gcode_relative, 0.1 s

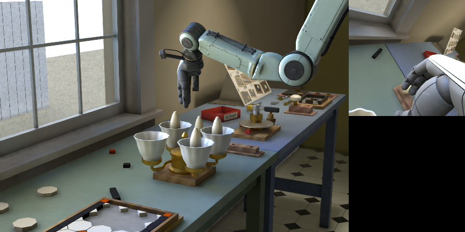R 507 -376 1006, 0 1 -100, -6 -100 -1, 44, tips 19 25 148, 30 88 150, 8 88 150, -13 48 80. Base. Camera 712 1388 1377, -9 -97 -23, -100 10 0

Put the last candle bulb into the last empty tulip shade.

G91 G1 X-9.2 Y-16.9 Z-4.2 A0.1 B0.1 C5.9 S44.5
